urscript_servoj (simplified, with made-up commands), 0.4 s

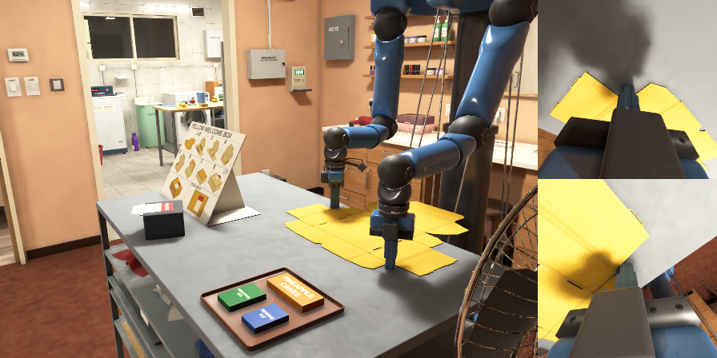R joints -15 -4 102 0 -98 50, 398 -129 853, 0 0 -100, -57 -82 0, 0. L joints 6 25 64 0 -89 29, 578 271 852, 0 0 -100, 58 -82 0, 0. Torso joints 771. Base. Camera 1306 894 1316, -52 -81 -26, -84 54 -3
right: servoj([-0.2628, -0.0723, 1.7777, 0.0019, -1.7073, 0.8749])
right: rq_move(255)
left: servoj([0.1093, 0.4290, 1.1180, -0.0007, -1.5461, 0.5042])
left: rq_move(255)
set_torso([0.771])
set_base([0.000, 0.000, 0.0000])

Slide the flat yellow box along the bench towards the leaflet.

right: servoj([-0.1616, -0.0750, 1.7789, 0.0008, -1.7052, 0.7734])
left: servoj([0.0449, 0.4313, 1.1130, 0.0004, -1.5439, 0.5685])
set_base([0.000, 0.000, 0.0001])
